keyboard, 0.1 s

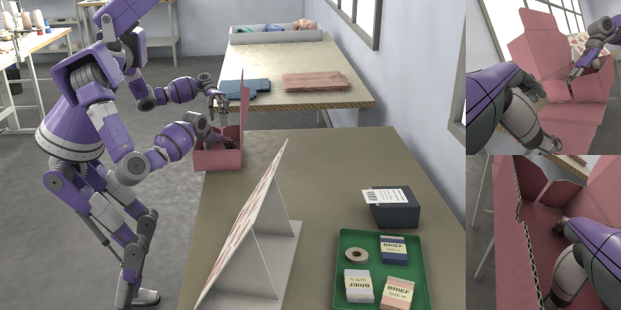R -108 782 1625, 2 100 1, 61 -2 79, 96, tips 14 -37 105, 21 130 107, 4 131 107, -13 131 105. L -108 713 1932, 6 77 -64, -54 56 63, 67, tips 15 -6 125, 21 -88 126, 4 -88 125, -12 -88 122. Base. Camera 1579, -2 43 90, 100 5 0

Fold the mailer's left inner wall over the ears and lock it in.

R> middle 1 -1 1 L> a3 f2 w1 l1
